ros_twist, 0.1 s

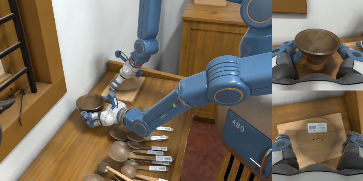R 304 -559 836, 21 -51 -83, -87 -48 7, 115, tips 0 -78 112, 15 76 114, -15 76 114. L 482 -410 837, 45 -88 -16, -87 -47 13, 84, tips 0 55 116, 15 -54 117, -15 -49 117. Camera 730 377 1448, -39 -74 -55, -89 46 -1

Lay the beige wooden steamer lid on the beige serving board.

right_twist: {linear: {x: -0.020, y: 0.040, z: 0.164}, angular: {x: 0.00, y: 0.00, z: 0.00}}
right_gripper: {position: 0.115}
right_thumb: {thumb_x: 0.000, thumb_y: 0.000, thumb_z: 0.000}
right_index: {index_x: 0.000, index_y: 0.000, index_z: 0.000}
right_middle: {middle_x: 0.000, middle_y: 0.000, middle_z: 0.000}
left_twist: {linear: {x: 0.000, y: 0.000, z: 0.000}, angular: {x: 0.00, y: 0.00, z: 0.00}}
left_gripper: {position: 0.088}
left_thumb: {thumb_x: 0.000, thumb_y: 0.000, thumb_z: 0.000}
left_index: {index_x: 0.000, index_y: -0.017, index_z: -0.001}
left_middle: {middle_x: 0.000, middle_y: -0.010, middle_z: 0.000}
